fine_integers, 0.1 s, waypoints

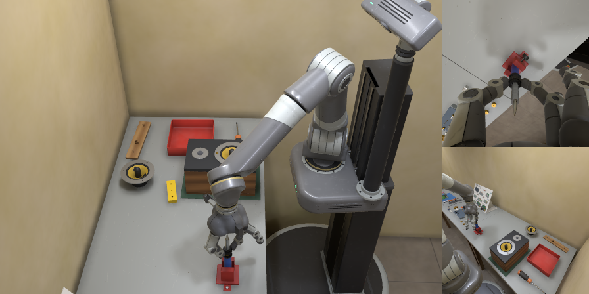R 412 346 139, 0 0 -100, -85 -53 0, 21, tips 0 -24 176, 30 96 176, 0 20 178, -30 98 176. Base. Camera 450 1254 1331, -2 -75 -66, -100 5 -2
41191,34641,13851,-27467,15172,53,2134,0,-2444,17560,3034,9584,17568,0,2020,17765,-3034,9755,17556,0,0,0

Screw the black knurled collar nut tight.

41192,34639,13949,-27503,15100,38,690,0,-1843,17360,3034,9560,17580,0,1121,17465,-3034,9718,17574,58,0,1
